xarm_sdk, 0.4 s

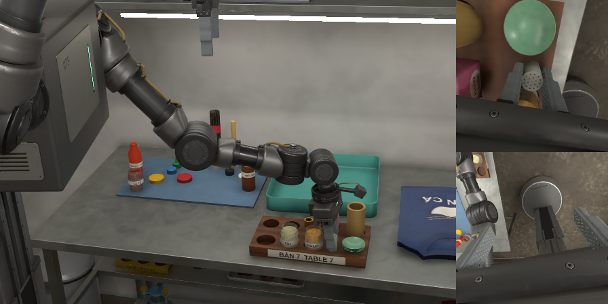R 385 33 656, 0 0 -100, 0 -100 0, 110. L 637 281 55, 13 -4 -99, -30 -95 0, 25. Base. Camera 531 -1203 1004, -9 90 -42, 100 8 -5
right.set_servo_cartesian([385.2, 32.7, 656.5, 179.9, 0.0, 0.0])
right.set_gripper_position(850)
left.set_servo_cartesian([637.2, 281.3, 55.0, -180.0, -7.8, -17.4])
left.set_gripper_position(194)
base.move(0.0, 0.0, 0.0)

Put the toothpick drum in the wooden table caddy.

right.set_servo_cartesian([384.9, 32.7, 656.6, 180.0, 0.0, 0.0])
left.set_servo_cartesian([637.1, 281.2, 51.9, -179.9, -7.8, -17.4])
left.set_gripper_position(172)
base.move(0.2, 0.0, 0.0)
